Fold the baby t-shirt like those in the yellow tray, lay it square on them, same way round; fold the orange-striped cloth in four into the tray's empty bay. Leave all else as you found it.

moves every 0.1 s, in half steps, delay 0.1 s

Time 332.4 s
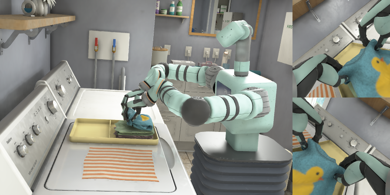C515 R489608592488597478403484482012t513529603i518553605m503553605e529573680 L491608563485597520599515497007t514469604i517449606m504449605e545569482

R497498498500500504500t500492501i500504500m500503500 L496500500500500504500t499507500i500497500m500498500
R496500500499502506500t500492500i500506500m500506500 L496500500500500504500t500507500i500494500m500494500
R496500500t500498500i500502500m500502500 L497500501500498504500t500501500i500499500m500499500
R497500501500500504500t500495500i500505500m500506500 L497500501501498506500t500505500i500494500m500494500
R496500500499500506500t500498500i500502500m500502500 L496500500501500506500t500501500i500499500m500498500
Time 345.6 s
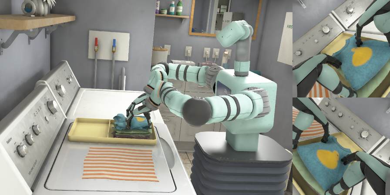C515 R501615591510598483403506478081t513493604i518589604m504588605e529572679 L502615562508598519600494492075t513505604i517416605m503417605e545569481

Ri499497501m499502500
Rt499500500m499504499
R501498498t500498500i500500501 L503498499t500503500i500496500m500496500
R500494500m500503500 L503492499
R502486501i500499500m500501500 L502484501
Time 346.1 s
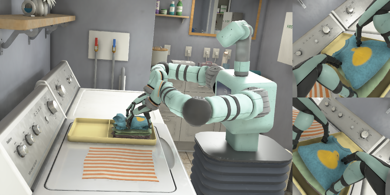C515 R501614591510598483403506478081t513494604i518588605m503591604e529572679 L502614562508598519600494492079t513507604i518414605m503415605e545569481

R503478502m500499500 L502476501
R503472502m500496501 L503472499
R502468501 L502470497
R502470501i500503499m500497500 L503470495
R502470501 L504470493i500501500
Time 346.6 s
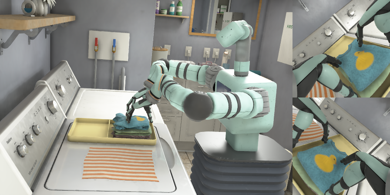C515 R501607592510598483403506478081t513493604i517584606m503588605e529567679 L502607562508598519600494492080t513508604i518413605m503413605e546565481

R502470501 L504470493
R502470501 L504470490
R502472501 L505472489
R502474501 L506474487
R502478501 L505478489
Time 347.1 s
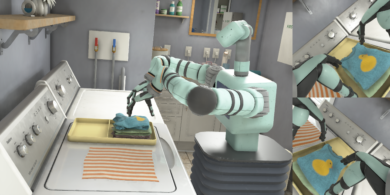C515 R501599592510598483403506478081t513492604i517584606m503587605e530562679 L503599559507598519600494492080t513508604i518414605m503413605e548559479

R502484501 L504484493
R502492501 L503492495
R503498502
hold
R502500501
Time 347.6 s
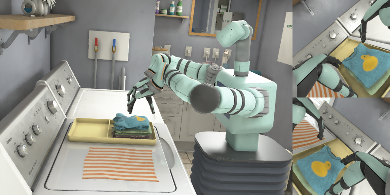C515 R501596592510598483403506478081t513492604i517584606m503587605e530560679 L503596558508598519599494492080t513508604i518414605m503413605e549557477

hold
B500503500
B500512500
B501524500
L504500490 B502535500
B502545501
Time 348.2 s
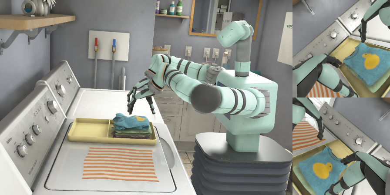C515 R501596589510598482403506478081t513492604i517584606m503587605e530560674 L503596554508598518599494492080t513508604i518414605m503413605e550557472

B502553501
B502558501
B502561501
B503563500
B503562500
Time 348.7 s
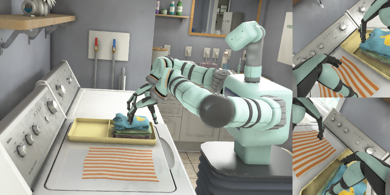C515 R503596557510598483403506477081t513492604i517584606m503587605e532560644 L505596522508598518600494493080t513508604i518414605m503413605e552557442

B502559501
B502554501
B502546501
B502536500
B501525500
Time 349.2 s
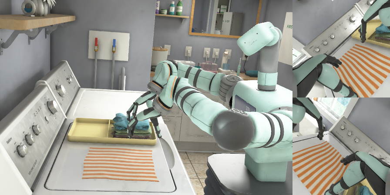C515 R505596525510598483403506477081t513492604i517584606m503587605e533560612 L507596490507598519600494493080t513508604i518414605m503413605e553557411

B500515500
hold
hold
hold
hold
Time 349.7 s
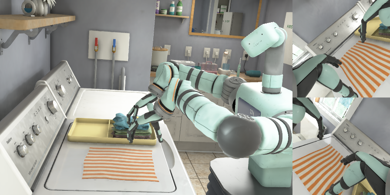C515 R505596518510598483403506477081t513492604i517584606m503587605e533560605 L507596483507598519600494493080t513508604i518414605m503413605e554557404

hold
hold
hold
hold
R504502500500494500500t500502500i500501499m500497500 L493500503499506502500t500497500i500502500m500503500
